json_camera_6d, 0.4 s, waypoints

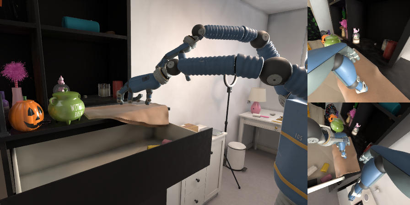R 123 -157 1141, -1 98 19, -99 -3 10, 154, tips 26 -17 196, 37 167 199, 7 168 200, -22 168 194. L -110 -12 1054, -25 69 68, 96 9 27, 125, tips 27 1 198, 42 -150 200, 11 -150 200, -18 -65 106. Camera 1510, 2 -98 -19
{"right": {"position": [0.123, -0.157, 1.141], "rotation": [-0.100, 0.191, -0.976, -0.995, -0.032, 0.096], "gripper": 0.154, "thumb": [0.026, -0.017, 0.196], "index": [0.037, 0.167, 0.199], "middle": [0.007, 0.168, 0.200], "ring": [-0.022, 0.168, 0.194]}, "left": {"position": [-0.110, -0.012, 1.054], "rotation": [-0.127, -0.715, 0.687, 0.960, 0.086, 0.267], "gripper": 0.125, "thumb": [0.027, 0.001, 0.198], "index": [0.042, -0.150, 0.200], "middle": [0.011, -0.150, 0.200], "ring": [-0.018, -0.065, 0.106]}}

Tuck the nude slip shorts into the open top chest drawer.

{"right": {"position": [0.122, -0.157, 1.141], "rotation": [-0.100, 0.192, -0.976, -0.995, -0.032, 0.096], "gripper": 0.154, "thumb": [0.026, -0.017, 0.196], "index": [0.037, 0.167, 0.199], "middle": [0.007, 0.168, 0.200], "ring": [-0.022, 0.168, 0.194]}, "left": {"position": [-0.111, 0.015, 1.060], "rotation": [-0.127, -0.715, 0.688, 0.959, 0.087, 0.268], "gripper": 0.111, "thumb": [0.027, -0.005, 0.198], "index": [0.041, -0.139, 0.200], "middle": [0.011, -0.141, 0.199], "ring": [-0.018, -0.065, 0.106]}}
